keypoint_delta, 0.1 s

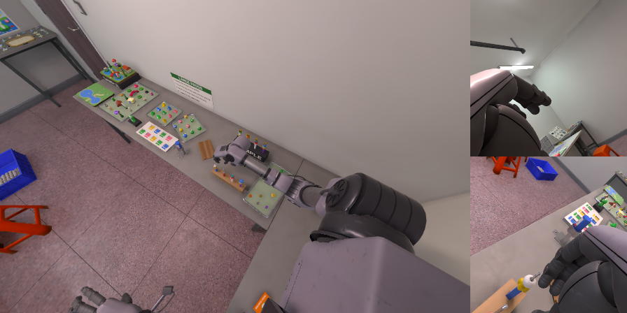R -76 800 427, 0 100 0, -95 0 30, 24, tips 15 27 124, 22 66 126, 5 67 125, -11 40 66, -27 38 59. L -378 599 -125, -77 61 20, 58 79 -19, 96, tips 15 12 123, 26 -105 124, 5 -106 125, -16 -106 122, -40 -102 103. Base. Camera 983, 0 87 50, 100 0 0

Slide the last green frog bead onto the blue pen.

R552506502505500499495500501t500498500i500502500m500502500r500500500l500500500 L500500500501500500501500500 B500500500
